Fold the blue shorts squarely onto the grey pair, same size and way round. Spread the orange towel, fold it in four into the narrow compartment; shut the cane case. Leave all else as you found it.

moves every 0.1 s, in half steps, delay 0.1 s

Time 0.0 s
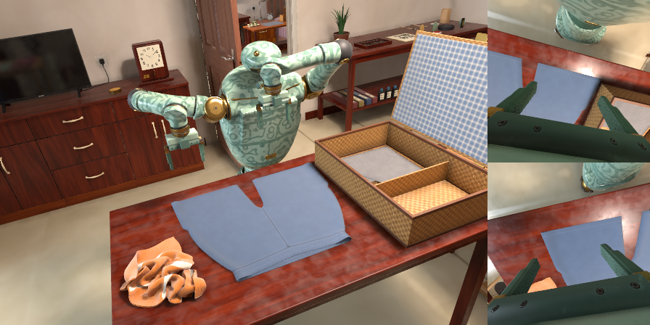C530 R429660528500600500593500536110e382609582 L516645570500600501594500535110e585585591

hold
L522496500
L559494498497500499500
R501498502 L581492497
L585490497497500499500
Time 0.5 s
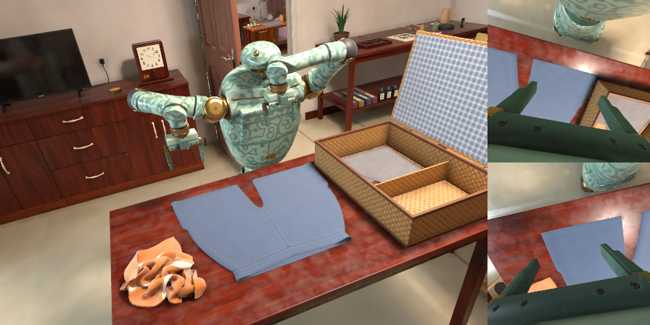C530 R429660527500600501593500536110e382610582 L524644569500600499594500535110e591585593

L583490498
L585492497499500498500
L585492497498500496500
L585490497
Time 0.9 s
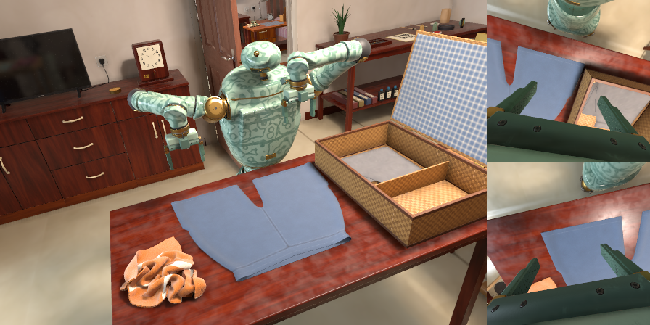C530 R429660527500600500593500536110e382610582 L543642568500600498594501535110e606588601

L583490498497498499500
L585492497497498499500e553526541
L587492496498500496500e548526539
L585490497498500496500e543522544
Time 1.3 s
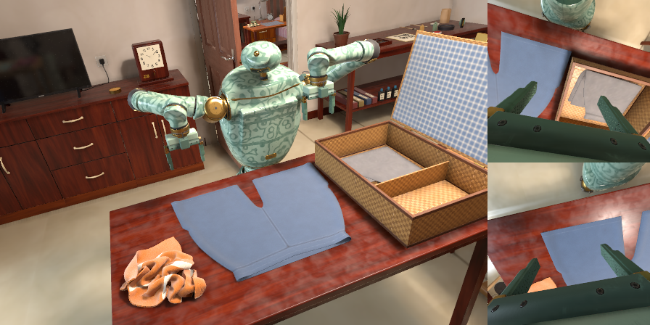C530 R429660528500600500593500536110e382610582 L562640567501600496593501536110e619593610

L583490498e539522544
L585490497496500497500e533522542
L587490496e532526538
L585490497e526522536
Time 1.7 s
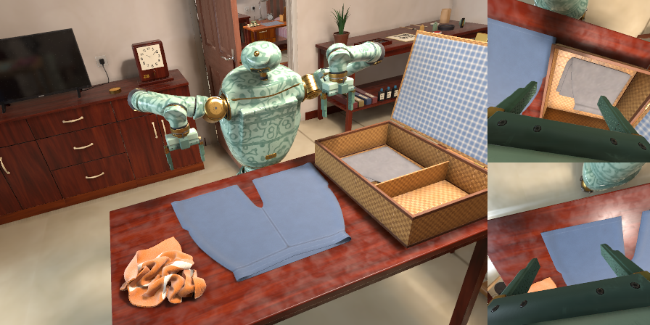C530 R429660527500600500593500536110e382610582 L580638565502600494593500536110e628598620

L585490497497498499500e524522535
L583490498496498497500
L562494499
L526496499
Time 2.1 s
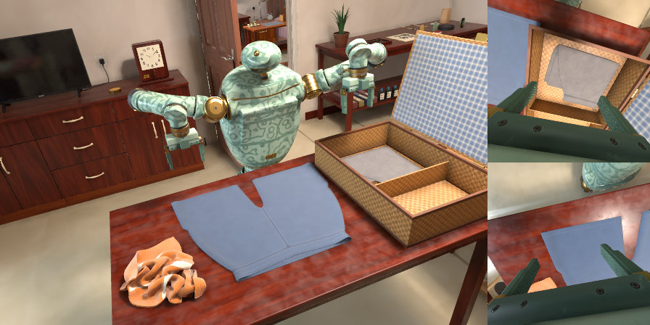C530 R429660528500600500593500536110e382609582 L599636565502600492593501536110e634603628

L506498499
L500498500
R501498502
hold
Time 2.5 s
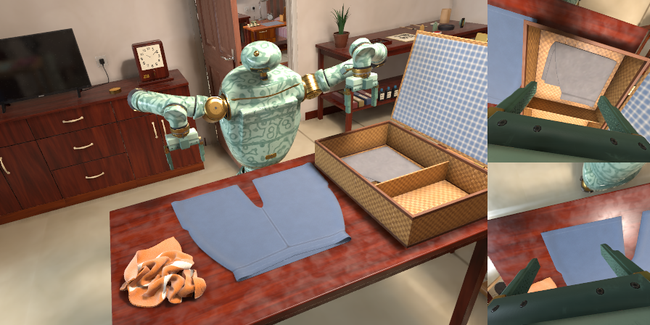C530 R429660528500600500593500536110e382609582 L600636564503600492593500536110e634604629

B500501498
B502504489
B506509474
B510514459
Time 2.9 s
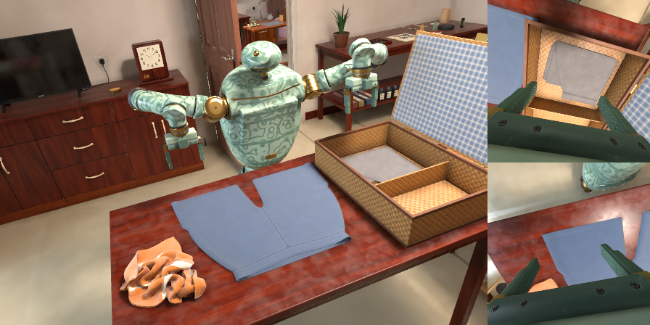C530 R428660529500600500594500534110e382609584 L599636562503600492594500534110e635604627

B513518446
B515521438
B516522435
B515521439
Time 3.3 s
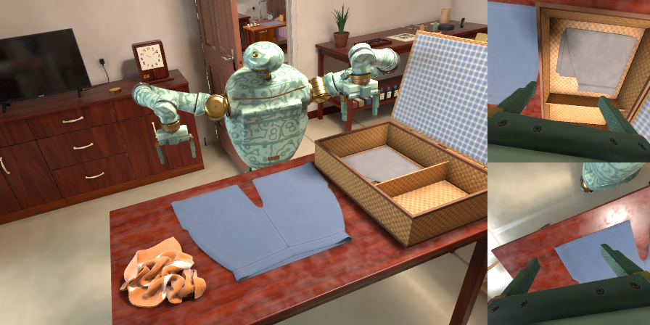C530 R417660540500600500598500518110e381609600 L592636543502600491598500518110e638604603

B512518447
B509513459
B506508475
hold
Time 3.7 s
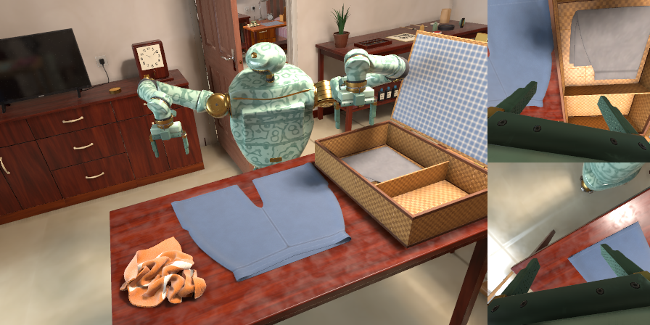C530 R410660550500600500600500503110e383609617 L583636528500600491600500503110e637604579

hold
hold
hold
hold
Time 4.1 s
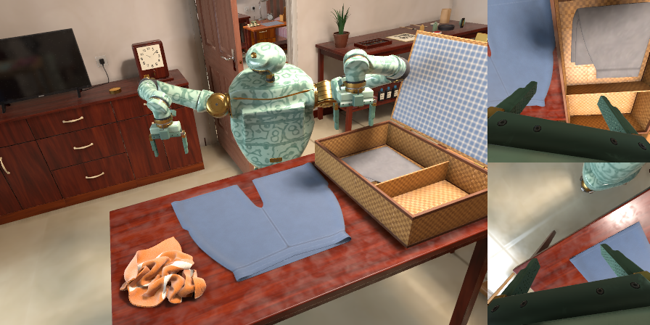C530 R410660551500600500600500502110e383609619 L583636527500600491600500502110e636604576

hold
R502502499499500498500
R509508496499498494500
R516516492497494490500
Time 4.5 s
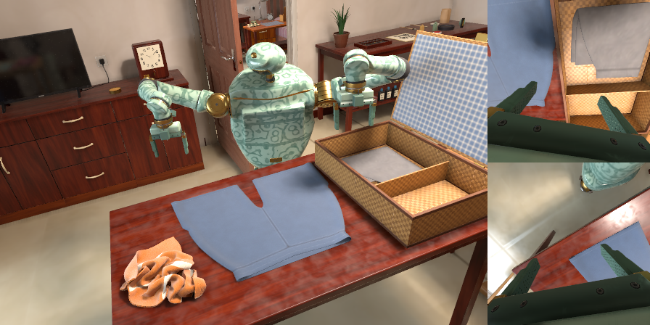C530 R410660550501600500600499503110e383610618 L583636527500600491600500502110e636604576

R523524487496492487500e486544489
R533530482495490480500e482560482
R546534476493486477500e486562471
R559536471492482475500e489568463
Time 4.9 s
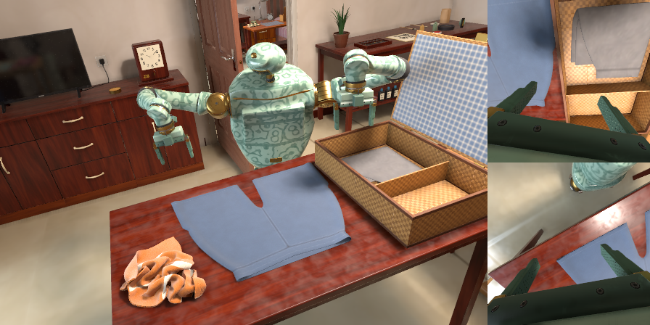C530 R416666547514599498599486510110e380619615 L583636527500600491600500502110e636604576

R577536465491478473500e492576451
R593532462491474471500e497580439
R611526462489468472500e507578428
R627516463486464471500e519572415
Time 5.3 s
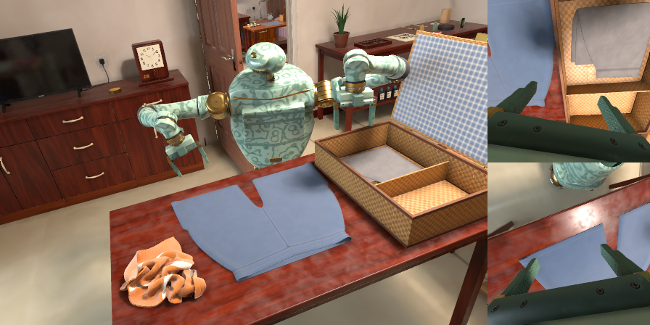C530 R434674539535594496590468528110e379635605 L583636527500600491600500502110e636604576

R640506468485458474500e533564402
R651500478484454477500e544554394
R662490491483452479500e559538387
R665482505481448483500e570522387
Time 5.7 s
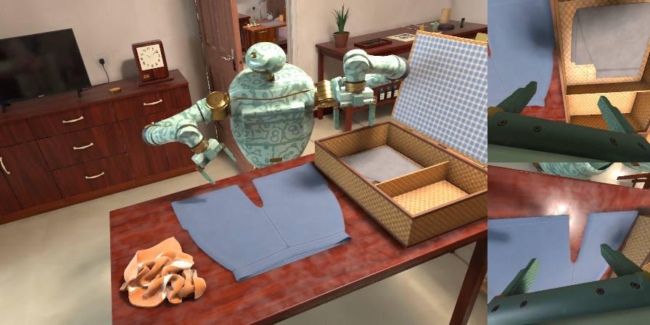C530 R467676533552585501568457559110e386650583 L583636527500600491600500502110e636604576

R661478520480446485500e580506390
R655476536478446491500e591490394
R644478550476446496500e598476404
R631486564476446501500e600464416
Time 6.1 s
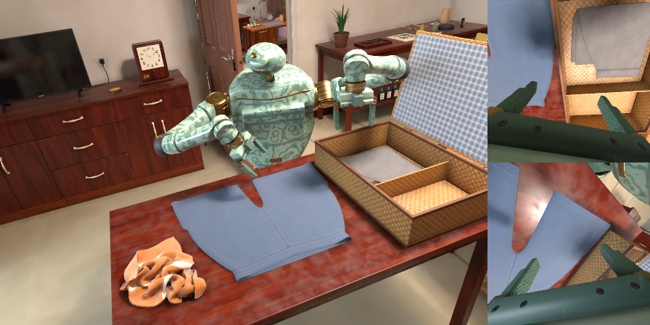C530 R502672538556582511534464587110e404651558 L583636527500600491600500502110e636604576

R614494571477448502500e604454430
R597500573476450505500e597450444
R579506571477456507500e595448458
R562514568478460509500e588448471
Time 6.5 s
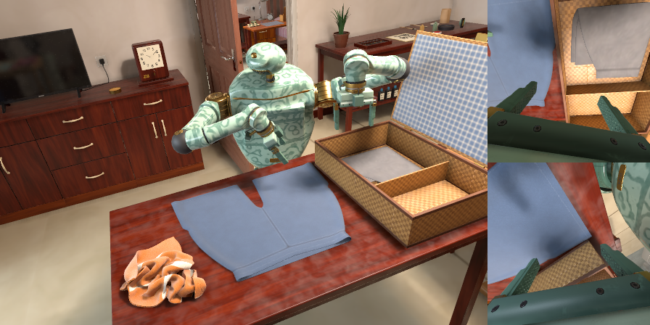C530 R527671553547586517498482598110e427642541 L583636527500600491600500502110e636604576

R547518560480464510500e582452481
R535520550482470509500e570456489
R524520542486474509500e557464495
R516516532488480508500e546472498
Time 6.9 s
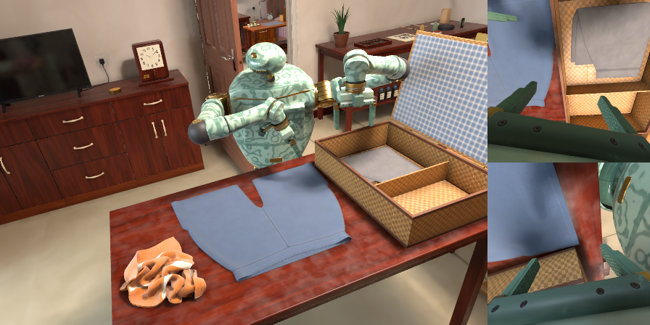C530 R537675566537592514473496596110e446631536 L583636527500600491600500502110e636604576

R509512524491486504500e533482500
R505508515495492503500e518484500
R503504505498496501500e507490501
Re503500501
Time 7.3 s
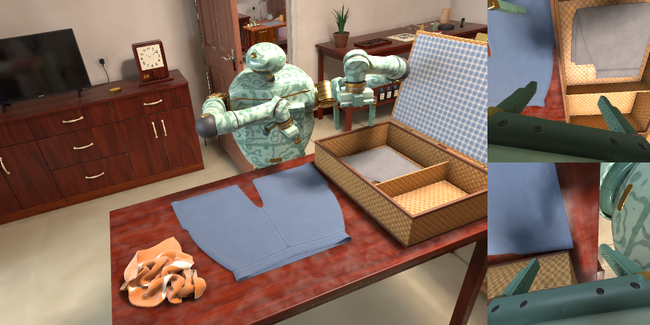C530 R539677570532594512464500593110e454626536 L583636527500600491600500502110e636604576

hold
hold
R501502502500500500494 L488512470496492500494
R504506503500500500488 L476524441492484497488
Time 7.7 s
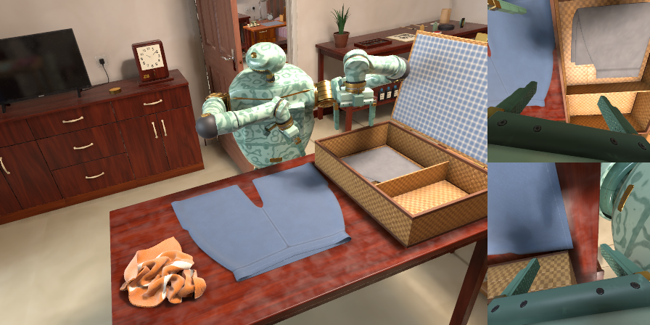C530 R539678570532594513464500593109e454626536 L582636526500600491600500503110e636604576

R503508501 L471528430492482497500
R503508501500500500494 L470528428490482498494
R504508503 L472528429488482499500
R504508503500500500494 L472528429488482499494
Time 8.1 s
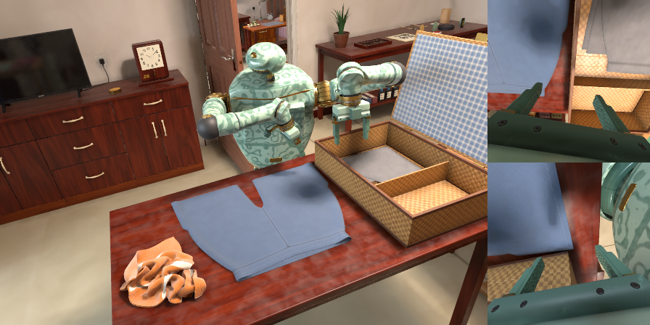C530 R540680570532594513464500593092e455627536 L576643511504599485599499517092e629605566

R504508503 L472528429488482499500
R504508503500500500494 L471528430490482498494
R504508505 L471528430490482498500
R504508505500500500494 L471530432488484497495
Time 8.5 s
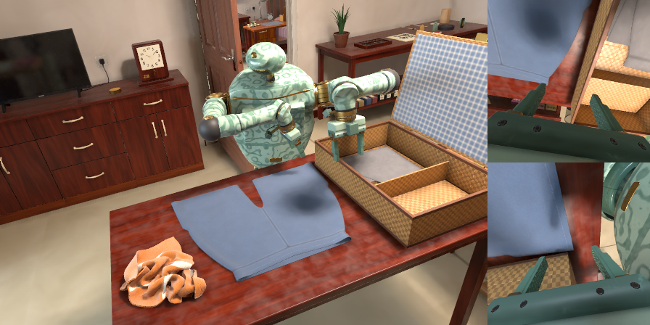C530 R541682571532594513464500593080e456628536 L570650495507598480595499531080e620608557

R504508503 L473538440488490497500
R505508502499500498494 L476548450490498498495
R506510504 L476554454490500498500
R504512505500500500493 L476556454489500496495
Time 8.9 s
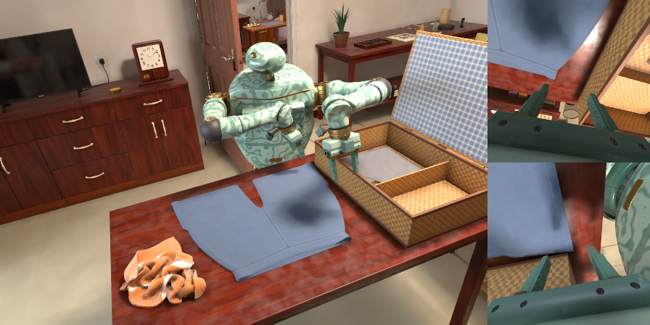C530 R542684571532594513464500593068e457630536 L564659482511596474593500536070e610613549

R504510503 L474554455489500496500
R504510503500500500494 L474554455490502498495
R506510504 L476554454490502498500
R505508502 L477552458492500497500
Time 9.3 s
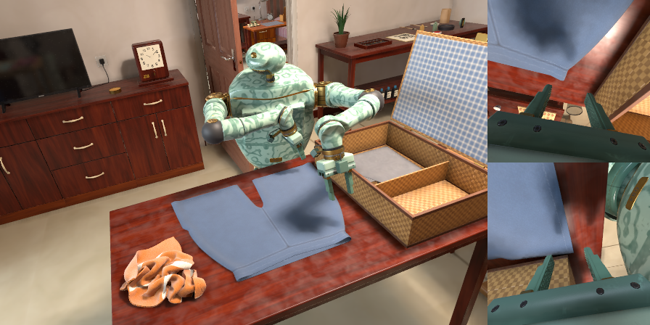C530 R543687572532594513464500593055e458631536 L559672472513594468593500536060e603621544

R503504501 L484530477495500498500
L492508493
L500498500
hold
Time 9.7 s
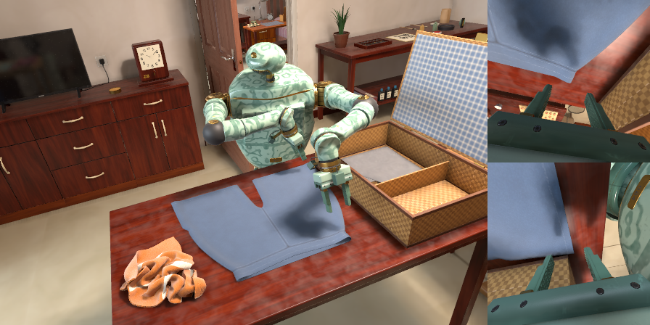C530 R544687572532594513464500593055e459632536 L556678467514593466593500536060e597626541

R500502500500500500497 L500504500500500500497
R507508497 L501520493
R515516495 L504538485
R519520493 L505546482
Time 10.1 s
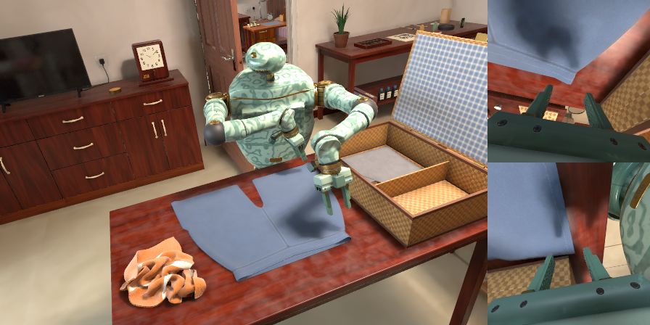C530 R545689571532594513464500593052e460633536 L556681466514593466593500536057e596627541

R518520491500500500496 L503546483498500501495
R519520493 L505546482
R519518493 L505544482
R512518497 L502534490
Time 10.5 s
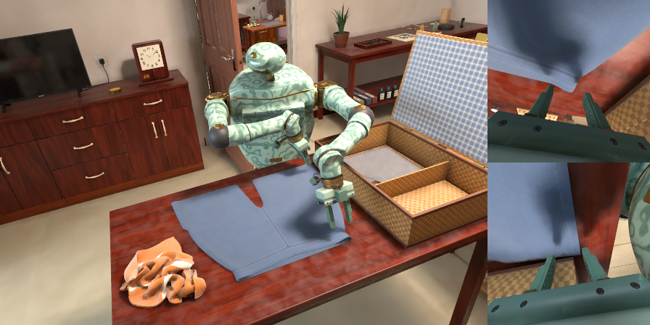C530 R549694569532594513464499593048e463637536 L557692462513593465593500536052e594634540

R504516500 L501522497
R503514501 L502518499499500498500
R502514499 L500518500
R500514500 L500516500
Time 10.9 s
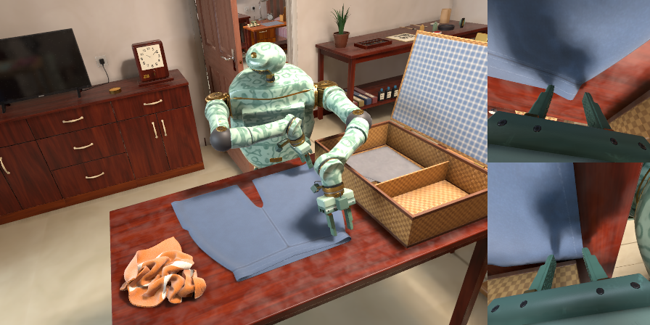C530 R550697569532594513464500593048e465640536 L558697461514593465593500536052e592638539

R501512502 L500510500
R501510502 L500508500
R498508501 L501508502
R498506501 L499506503
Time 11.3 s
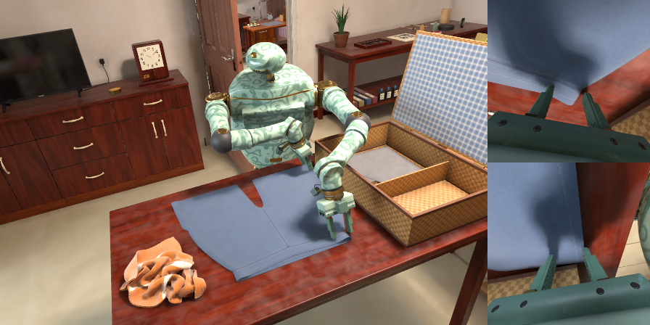C530 R551700569532594513464500593048e465642536 L558700460514593465593500537052e591640539

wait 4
R500500500 L500500500
R500502500 L500502500
R500504500 L501504502
R500504500 L501506502
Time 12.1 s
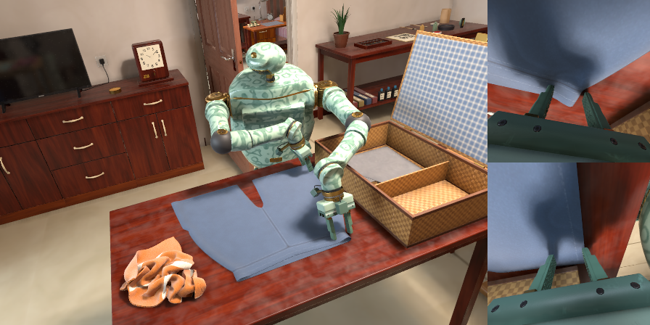C530 R550701569532594513464500593048e465643536 L558701460514593465593500537052e591640539

hold
hold
R501504497500500500494 L497506499502502499494
R502504495500500500490 L495506498502502499487
R504504494498500501490 L496506500
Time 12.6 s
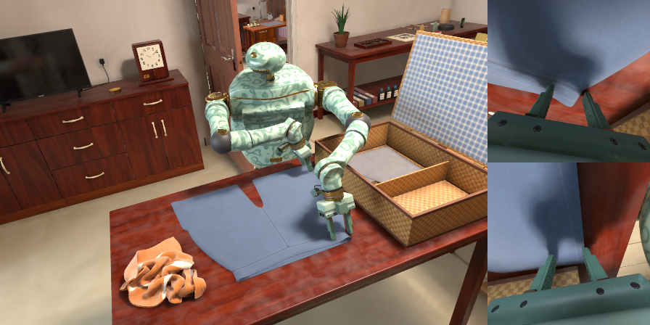C530 R550701569532594513464500593046e465643536 L557701460513593465593501536046e591641539

R502504495498500501490 L497504499500500500493
R502504495 L495504498
R502504495500500500495 L495504498501500497494
R504504494 L495504498
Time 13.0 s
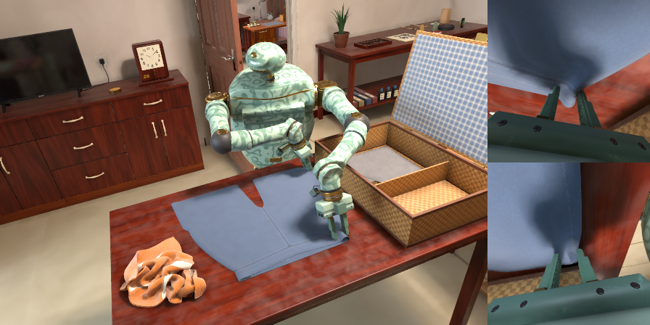C530 R551701568532594513464500593028e465643536 L556701460513593465593501536032e590641539

R504504494500500500494 L495504498500500500493
R502504495 L494504496
R502504495500500500494 L494504496500500500494
R502504495 L494504496
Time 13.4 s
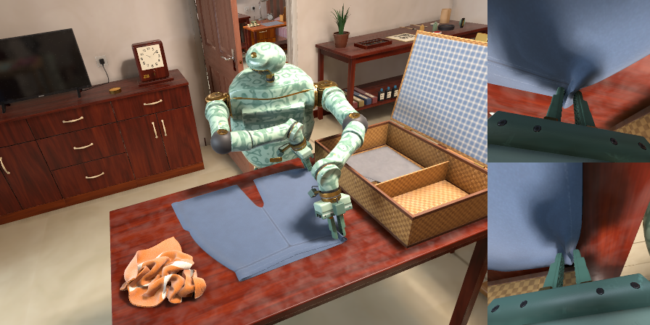C530 R551701567532594513464500593018e465643536 L555701460513593465593500536019e588641539

R502504495498500501496 L495504498502500499495
R502504495 L495504498
R502504495500500500495 L492504497500500500500
R502502495 L492504497
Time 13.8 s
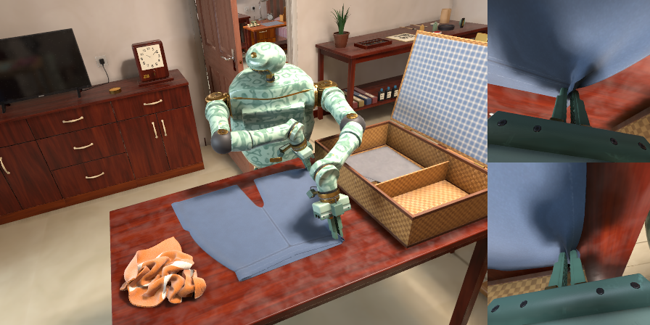C530 R552701566532594512464500593007e465643536 L554701459514593465593500536008e586641539

R502504495 L494504496
R503504496
hold
hold
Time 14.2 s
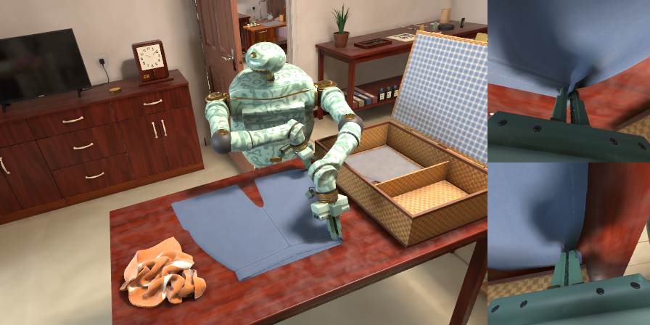C530 R552701565532594513464500593003e465643536 L553701459514593465593500536008e584641538

R497492499 L498496501
R496480497 L497490499
R495472498 L497484499500500500495
R495472498 L496482502
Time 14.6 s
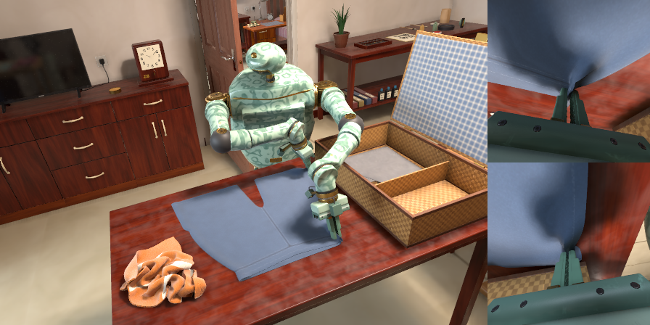C530 R552698564532594513464500593003e465642536 L552700458514593465593500536006e585641538

R495472498 L498482501
R493470499 L498484501
R490462498e486484498 L496482502
R487454495501500497500e479482499 L496478500
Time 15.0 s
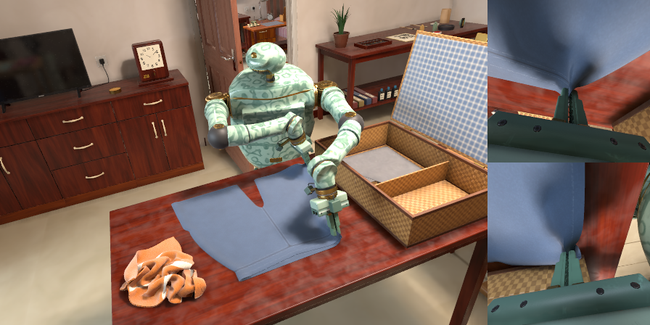C530 R550692563532594513464500593003e463637536 L552696459514593465593500536004e584639538

R484452494 L496478500
R484452494501500497500 L494480501
R485452496501500497500 L496482500
R484452494501500497500 L495482498
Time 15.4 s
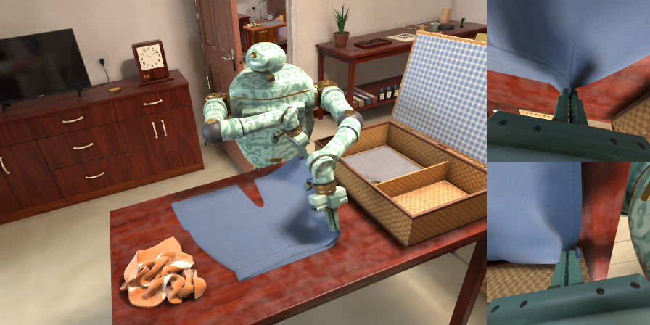C530 R547681562534593513464500593003e458632536 L551692458514593465593500536004e584637538

R479452493501500497500 L495482498497500499500
R471454492503500496500 L496484500
R469456491 L496486500
R470456488501500497500 L496486500497500499500
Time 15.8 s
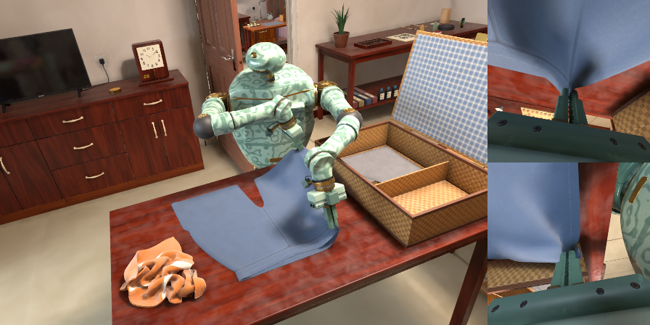C530 R541671560537592514464500593003e451626536 L550689458514592464593500536004e583635538

R470454488501500497500 L496486500
R471454490 L496486500497500499500
R469456491501500497500 L494486501
R469456491503500496500 L496486500497500499500
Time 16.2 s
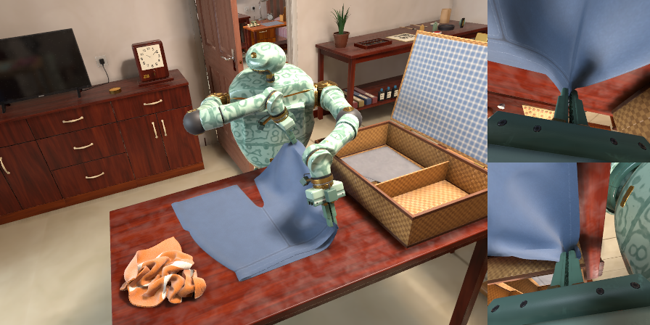C530 R534661557538591514464500593003e443621538 L549686458514592463593500536004e582634538

R463464487 L495488498
R459470484501500497500 L496490500
R455474484503500496500 L494490501
R454474482 L493490499497500499500
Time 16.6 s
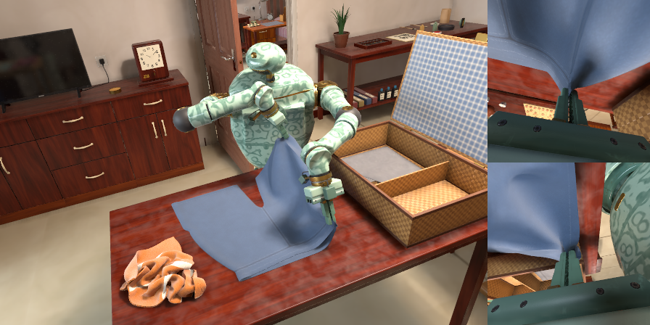C530 R526653553541590516464500593003e433619541 L548684457515591462593500536004e581633538

R455474484501500497500 L495490498
R455474484501500497500 L496490500
R455474484501500497500 L496488500
R459476484501500497500 L496490500
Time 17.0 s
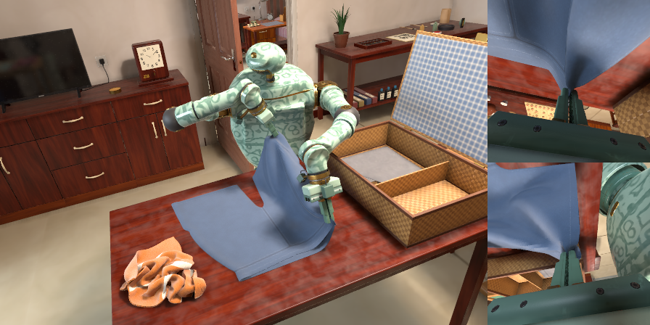C530 R515648549543589517464500593003e423619545 L546682457515591461593500536004e580632538

R473484491 L496494502
hold
hold
hold
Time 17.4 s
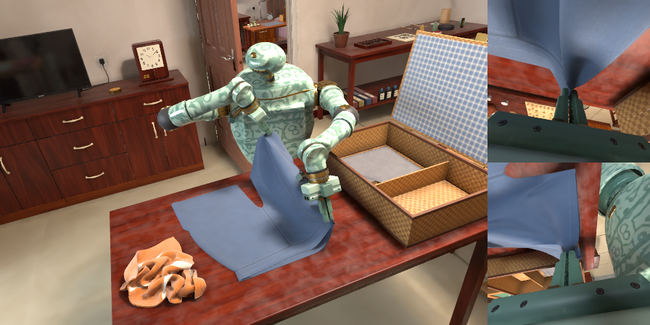C530 R510645547544588517464500593003e418619548 L546681457515591461593500536004e579631538

hold
hold
hold
L499496503
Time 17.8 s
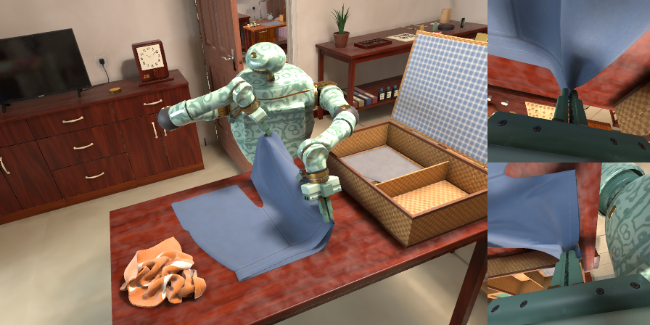C530 R510645547544588517464500593003e418619548 L546681457515591461593500536004e579631538

hold
hold
hold
hold
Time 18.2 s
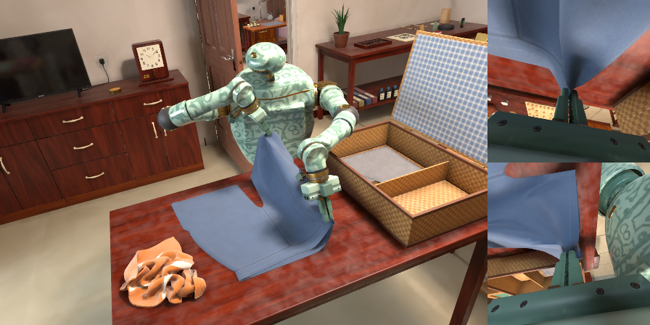C530 R510645547544588517464500593003e418619548 L545680457515591461593500536004e579631538

L500498500
hold
R499498503
B501496499
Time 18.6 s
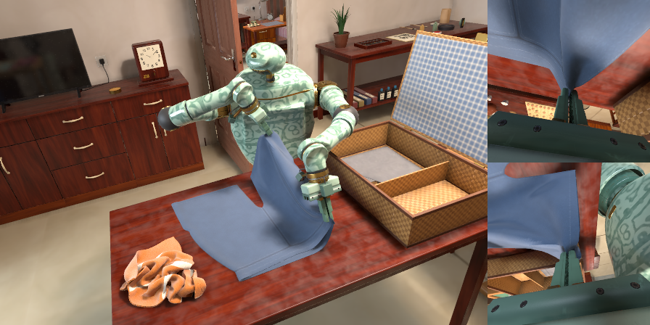C530 R510645547544588517464500593003e418619548 L545680457515591461593500536004e579631538

B504488499
L496498502499500498500 B507479500
B510470500
R498498501 B513462500
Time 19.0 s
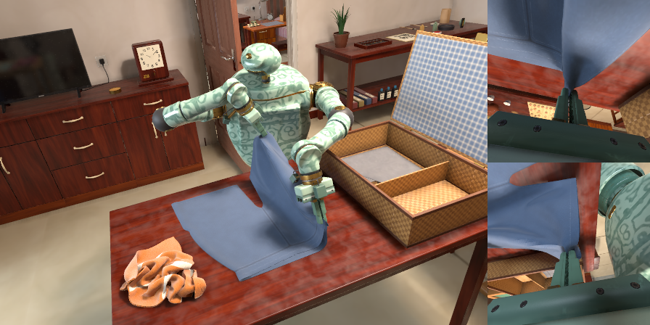C530 R504645545544588517464500593003e413619546 L538680455515591461593500536004e574631536

B515456501
B516452501
L498500501 B517451500
B517450500
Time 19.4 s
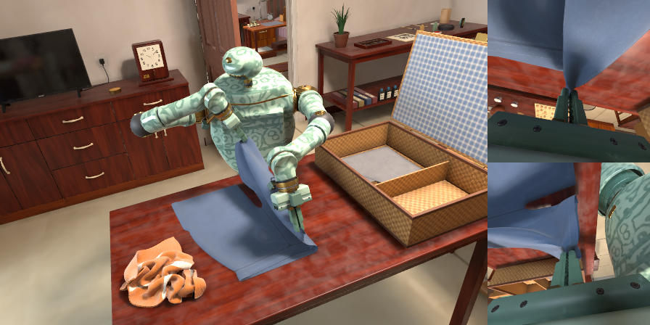C530 R484645538544588517464500593003e394619539 L519680448515591461593500536004e555631530

B516452500
B514457500
B512462500
B510471500
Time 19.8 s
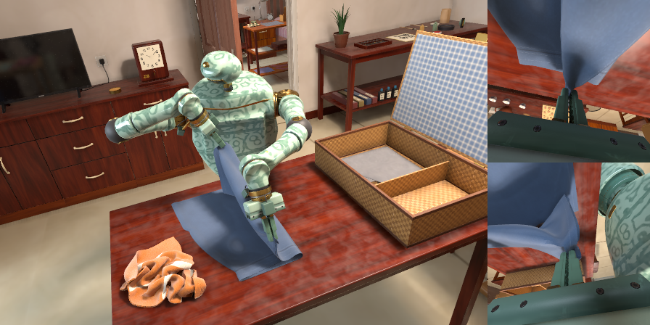C530 R464645531544588517464500593003e373619532 L499681440516591461593500536004e535631522

B507479500
B503490500
hold
hold
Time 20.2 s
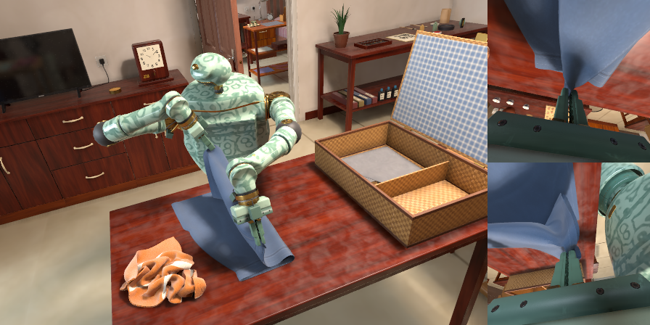C530 R456645528544588517464500593003e364619529 L491681438516591461593499536004e525631519

hold
hold
hold
hold
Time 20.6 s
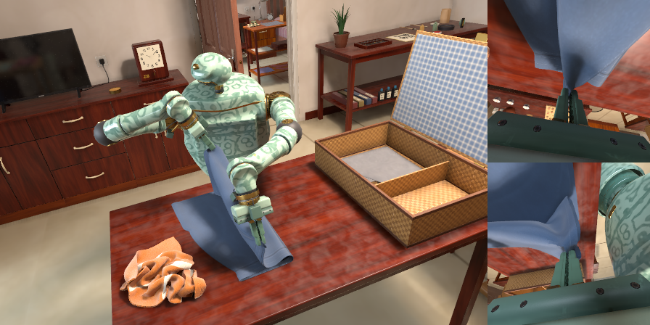C530 R457645528544588517464500593003e364619529 L492681438515591461593500536004e525631519

hold
hold
hold
hold
